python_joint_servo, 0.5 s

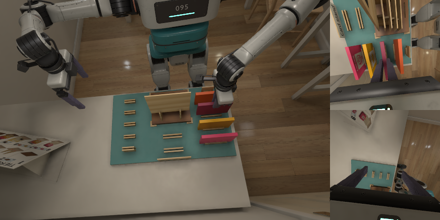R joints 132 78 -107 104 -75 111 -60, 373 -429 263, 0 0 -100, -100 6 1, 128. L joints 121 21 -122 95 -62 70 -32, 462 96 150, 0 0 -100, -100 6 0, 13. Torso joints 376. Base. Camera 760 -97 888, -38 -3 -93, 12 99 -8
right.servo_j([2.296, 1.357, -1.873, 1.807, -1.317, 1.932, -1.040])
right.gripper.move(0.128)
left.servo_j([2.105, 0.368, -2.125, 1.662, -1.074, 1.226, -0.567])
left.gripper.move(0.013)
torso.move(0.376)
base.move(0.000, 0.000, 0.000)

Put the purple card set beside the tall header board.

right.servo_j([2.296, 1.357, -1.873, 1.807, -1.317, 1.932, -1.041])
left.servo_j([2.313, 0.397, -2.040, 1.708, -0.941, 1.370, -0.542])
left.gripper.move(0.008)
